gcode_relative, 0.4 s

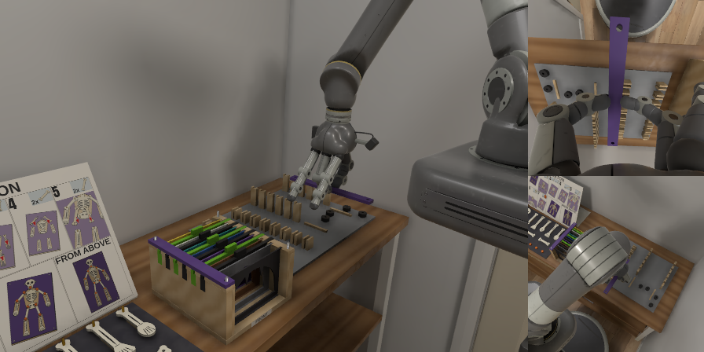R 459 -33 169, 1 -1 -100, -17 99 -1, 15, tips 0 -21 157, 30 124 157, 0 17 160, -30 126 156. Base. Camera -159 740 559, 70 -62 -35, -65 -76 4

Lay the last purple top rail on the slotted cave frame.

G91 G1 X3.8 Y96.6 Z13.0 A0.1 B0.1 C-0.5 S0.2
